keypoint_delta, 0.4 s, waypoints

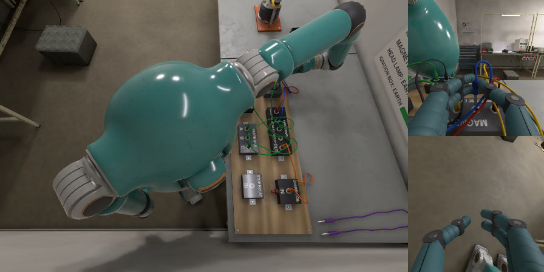R -436 1220 142, -33 74 58, 44 -43 79, 17, tips 0 -18 145, 12 16 146, -12 16 146. L 280 688 592, -100 3 0, 0 5 100, 5, tips 0 11 145, 12 -9 146, -12 -12 147. Base. Camera 1580, -5 93 36, 100 5 0

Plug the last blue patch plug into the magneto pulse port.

R500500500498502496502498504t500500500i500500501m500500501 L504503501500500495500501504t500486494i500511496m500512495 B500500500
